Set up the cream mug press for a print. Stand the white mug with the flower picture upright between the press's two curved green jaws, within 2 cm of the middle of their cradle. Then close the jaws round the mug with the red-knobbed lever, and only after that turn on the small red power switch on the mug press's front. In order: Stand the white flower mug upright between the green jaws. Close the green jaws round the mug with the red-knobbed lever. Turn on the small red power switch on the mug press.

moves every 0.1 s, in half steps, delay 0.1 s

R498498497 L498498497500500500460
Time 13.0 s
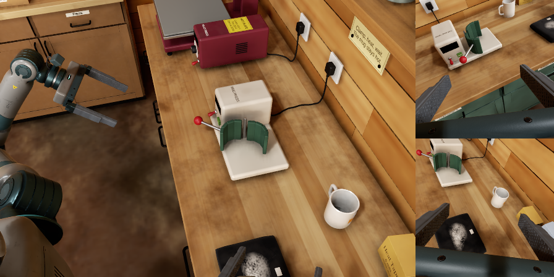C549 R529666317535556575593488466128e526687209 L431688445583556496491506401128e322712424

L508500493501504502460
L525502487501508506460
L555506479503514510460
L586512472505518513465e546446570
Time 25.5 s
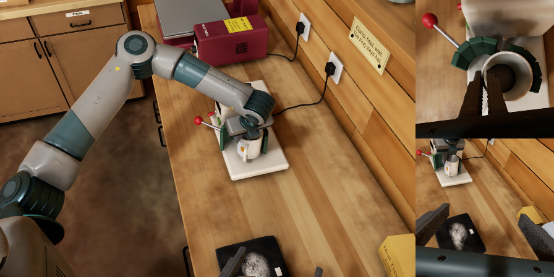C549 R529666317535556575593488466128e526687209 L519727444486591540595500532009e450643445

hold
hold
hold
L496500498499500503540
L496496498499500503540
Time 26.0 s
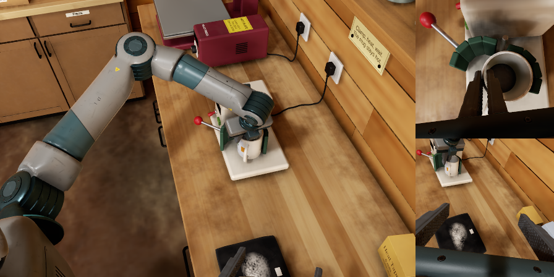C549 R529666317535556575593488466128e526687209 L519727444488591540595499532009e449644446

L496494498499500503540
L499488498500500500510
L500468496500500500500
L500448493500502500500
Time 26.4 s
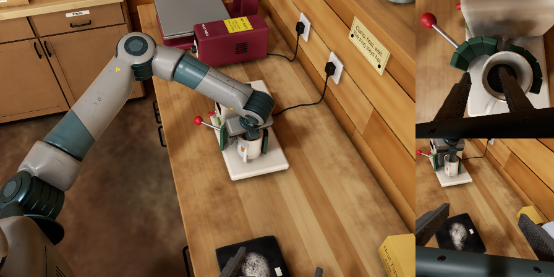C549 R529666317535556575593488466128e526687209 L519726444487591540595500532052e449644445

L498432492501510502500
L492432495501522506500
L485440502501534509500
L475452508502542511500
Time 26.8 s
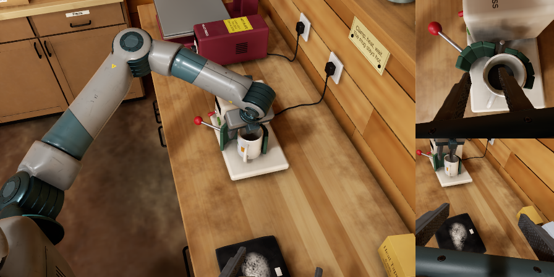C549 R529666317535556575593488466128e526687209 L519717443488590541596501527052e448640445

L467466515502546511500
L460478519502546511500
L458486520502546511500
L457492521502546511500e443504525
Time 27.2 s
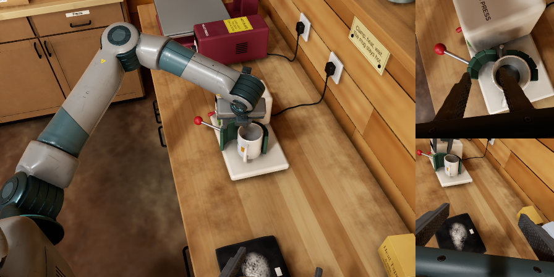C549 R529666317535556575593488466128e526687209 L513711446494589544600507498052e438639450

L457496521502546511500e443508525
L454498520502546511500e438510525
L456498519502546511500
L456498519502546511500
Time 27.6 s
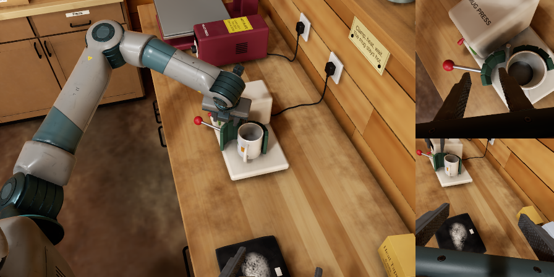C549 R529666317535556575593488466128e526687209 L507710449500589546596513474052e429640453

L457498521502546511500
L456496519502546511500
L456496519502546511500
L455498518500546512500
